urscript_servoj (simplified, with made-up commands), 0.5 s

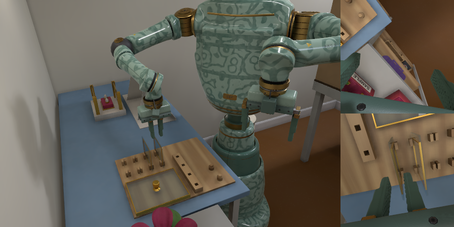R joints 80 40 -91 101 -133 98 -19, 460 -181 135, 0 0 -100, 77 -63 0, 21. L joints 102 41 -95 95 130 -108 89, 499 209 275, 0 0 -100, 0 100 0, 110. Torso joints 378. Base. Camera 1140 288 685, -75 -44 -49, -48 88 -6
right: servoj([1.3985, 0.6972, -1.5856, 1.7633, -2.3283, 1.7134, -0.3253])
right: rq_move(206)
left: servoj([1.7785, 0.7146, -1.6559, 1.6570, 2.2676, -1.8929, 1.5454])
left: rq_move(0)
set_torso([0.378])
set_base([0.000, 0.000, 0.0000])

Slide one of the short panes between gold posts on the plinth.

right: servoj([1.3212, 0.6762, -1.6006, 1.7048, -2.3591, 1.6324, -0.3118])
left: servoj([1.7788, 0.7150, -1.6559, 1.6578, 2.2677, -1.8929, 1.5459])
set_base([0.000, 0.000, -0.0003])
